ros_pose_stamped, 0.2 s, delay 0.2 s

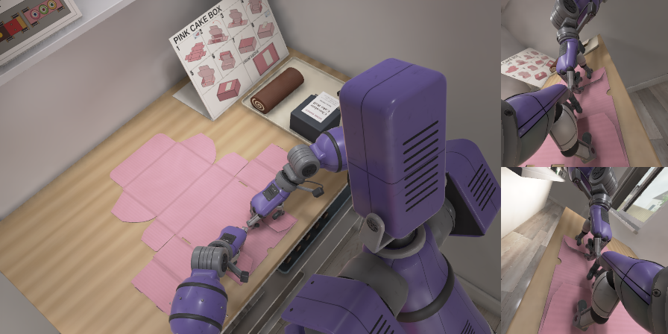R 413 -59 8, 4 10 -99, 35 93 10, 27, tips 16 17 106, 17 75 108, 6 44 74, -10 40 66. L 413 59 8, 4 -9 -100, -33 94 -10, 27, tips 16 -18 106, 16 -75 108, 6 -43 75, -10 -40 65. Base. Camera 0 474 1178, 39 -45 -80, -78 -63 -2
right_pose: {position: {x: 0.4133, y: -0.0594, z: 0.0076}, orientation: {x: 0.176, y: 0.983, z: 0.052, w: 0.010}}
right_gripper: {position: 0.0275}
right_thumb: {thumb_x: 0.0160, thumb_y: 0.0170, thumb_z: 0.1064}
right_index: {index_x: 0.0166, index_y: 0.0752, index_z: 0.1076}
right_middle: {middle_x: 0.0062, middle_y: 0.0436, middle_z: 0.0742}
right_ring: {ring_x: -0.0103, ring_y: 0.0403, ring_z: 0.0656}
left_pose: {position: {x: 0.4127, y: 0.0594, z: 0.0079}, orientation: {x: -0.170, y: 0.984, z: -0.047, w: 0.011}}
left_gripper: {position: 0.0265}
left_thumb: {thumb_x: 0.0164, thumb_y: -0.0176, thumb_z: 0.1063}
left_index: {index_x: 0.0163, index_y: -0.0749, index_z: 0.1075}
left_middle: {middle_x: 0.0061, middle_y: -0.0433, middle_z: 0.0745}
left_ring: {ring_x: -0.0104, ring_y: -0.0405, ring_z: 0.0655}
base: {forward: 0.0000, left: 0.0000, turn_left: 0.000}

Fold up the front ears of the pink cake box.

right_pose: {position: {x: 0.4138, y: -0.0610, z: 0.0236}, orientation: {x: 0.177, y: 0.983, z: 0.052, w: 0.011}}
right_gripper: {position: 0.0271}
right_thumb: {thumb_x: 0.0160, thumb_y: 0.0146, thumb_z: 0.1039}
right_index: {index_x: 0.0168, index_y: 0.0748, index_z: 0.1075}
right_middle: {middle_x: 0.0062, middle_y: 0.0438, middle_z: 0.0739}
right_ring: {ring_x: -0.0105, ring_y: 0.0403, ring_z: 0.0653}
left_pose: {position: {x: 0.4136, y: 0.0601, z: 0.0241}, orientation: {x: -0.170, y: 0.984, z: -0.051, w: 0.012}}
left_gripper: {position: 0.0262}
left_thumb: {thumb_x: 0.0165, thumb_y: -0.0162, thumb_z: 0.1047}
left_index: {index_x: 0.0166, index_y: -0.0741, index_z: 0.1075}
left_middle: {middle_x: 0.0061, middle_y: -0.0433, middle_z: 0.0747}
left_ring: {ring_x: -0.0104, ring_y: -0.0405, ring_z: 0.0648}
base: {forward: 0.0001, left: 0.0000, turn_left: 0.000}
